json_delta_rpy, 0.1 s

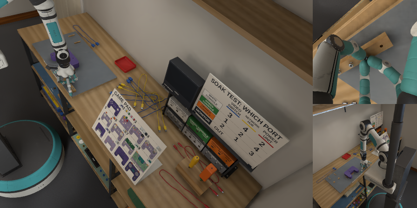R 435 -106 839, 0 0 -100, 100 -4 0, 8, tips 0 -11 133, 111 -36 131, 7 10 133, -8 10 133, -112 -36 129. Base. Camera 40 -1109 1983, 51 37 -78, 73 -66 17

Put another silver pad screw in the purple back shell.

{"arm": {"grip": 0.00, "thumb": {"thumb_x": 0.0, "thumb_y": 1.9, "thumb_z": 0.0}, "middle": {"middle_x": -0.8, "middle_y": -1.7, "middle_z": 0.1}, "ring": {"ring_x": 0.8, "ring_y": -1.3, "ring_z": 0.1}}}
